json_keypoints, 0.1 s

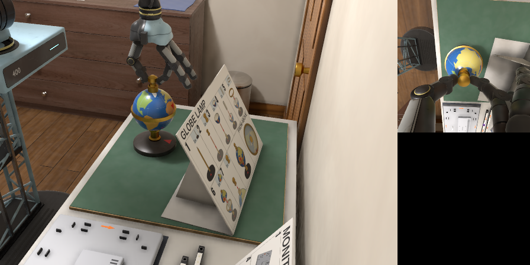R 534 64 257, 0 -1 -100, 100 -1 0, 22, tips 0 -24 175, 30 116 164, 0 22 178, -30 114 166. Base. Camera 874 -937 745, -16 82 -54, 98 21 3
{"arm": {"points": [534.4, 64.5, 377.0, 513.3, 64.0, 257.0, 555.5, 63.7, 257.0], "thumb": [0.0, -23.8, 175.3], "index": [30.3, 116.0, 164.2], "middle": [0.0, 21.6, 177.6], "ring": [-30.3, 113.6, 165.9]}, "base": [0.0, 0.0, 0.000]}

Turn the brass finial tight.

{"arm": {"points": [533.7, 65.0, 378.1, 522.0, 69.1, 258.0, 547.1, 58.8, 258.3], "thumb": [0.0, -2.9, 167.3], "index": [30.3, 108.1, 169.6], "middle": [0.0, -11.2, 162.8], "ring": [-30.3, 105.6, 170.9]}}
